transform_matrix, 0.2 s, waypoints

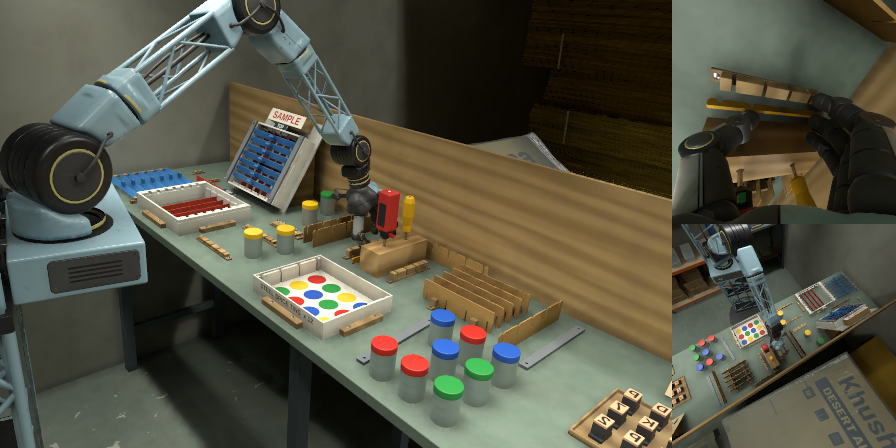R 859 199 56, 34 -4 -94, 84 45 29, 68, tips 0 -46 176, 30 46 178, 0 45 178, -30 46 178. Base. Camera 17 -1020 672, 47 80 -37, 87 -48 6
matrix: -0.416 0.842 0.345 0.859 0.890 0.455 -0.037 0.199 -0.188 0.291 -0.938 0.056; gripper: 0.068; thumb: 0.000 -0.046 0.176; index: 0.030 0.046 0.178; middle: 0.000 0.045 0.178; ring: -0.030 0.046 0.178
base: 0.000 0.000 0.000

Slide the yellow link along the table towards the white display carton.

matrix: -0.420 0.835 0.354 0.854 0.887 0.461 -0.034 0.199 -0.191 0.300 -0.934 0.050; gripper: 0.071; thumb: 0.000 -0.049 0.176; index: 0.030 0.045 0.178
